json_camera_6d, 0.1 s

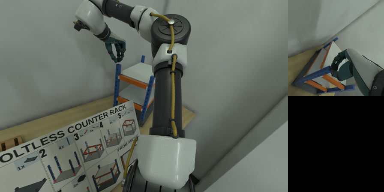R -137 -196 605, 13 76 64, 42 -62 66, 22, tips 15 28 124, 24 65 125, 6 65 125, -10 41 59, -21 38 54. Base. Head -76 29. Camera 555, 19 -83 -53
{"arm": {"position": [-0.137, -0.196, 0.605], "rotation": [-0.899, -0.184, 0.398, 0.420, -0.623, 0.660], "gripper": 0.022, "thumb": [0.015, 0.028, 0.124], "index": [0.024, 0.065, 0.125], "middle": [0.006, 0.065, 0.125], "ring": [-0.010, 0.041, 0.059], "little": [-0.021, 0.038, 0.054]}, "base": [0.000, 0.000, 0.000], "head": [-1.334, 0.513]}

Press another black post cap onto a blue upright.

{"arm": {"position": [-0.139, -0.194, 0.606], "rotation": [-0.899, -0.183, 0.397, 0.419, -0.622, 0.661], "gripper": 0.007, "thumb": [0.017, 0.049, 0.117], "index": [0.022, 0.055, 0.123], "middle": [0.006, 0.057, 0.122], "ring": [-0.010, 0.040, 0.058], "little": [-0.020, 0.038, 0.054]}, "base": [0.000, 0.000, 0.000], "head": [-1.334, 0.514]}
